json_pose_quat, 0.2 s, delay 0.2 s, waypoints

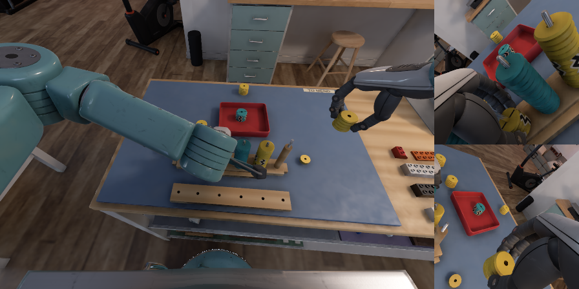R 419 -269 200, 0 -1 -100, 90 43 0, 28, tips 15 25 124, 24 68 125, 6 68 125. L 409 -10 56, 0 1 -100, -100 8 0, 33, tips 15 -23 124, 24 -70 126, 6 -71 125. Base. Head 0 56. Camera 171 0 473, 56 0 -83, 0 -100 0
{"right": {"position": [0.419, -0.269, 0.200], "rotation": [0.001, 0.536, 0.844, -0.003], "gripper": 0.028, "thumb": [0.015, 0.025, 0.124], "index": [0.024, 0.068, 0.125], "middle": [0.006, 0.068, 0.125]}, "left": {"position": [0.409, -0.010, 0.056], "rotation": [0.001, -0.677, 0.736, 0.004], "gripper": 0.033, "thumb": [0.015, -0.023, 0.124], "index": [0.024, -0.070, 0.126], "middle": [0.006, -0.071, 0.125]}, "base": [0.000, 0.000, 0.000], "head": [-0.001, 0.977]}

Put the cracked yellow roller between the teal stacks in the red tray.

{"right": {"position": [0.420, -0.269, 0.200], "rotation": [0.005, 0.537, 0.844, -0.002], "gripper": 0.014, "thumb": [0.017, 0.043, 0.119], "index": [0.023, 0.059, 0.122], "middle": [0.006, 0.060, 0.122]}, "left": {"position": [0.410, -0.010, 0.057], "gripper": 0.015, "thumb": [0.016, -0.036, 0.121], "index": [0.023, -0.063, 0.124], "middle": [0.006, -0.065, 0.123]}, "head": [-0.017, 0.977]}
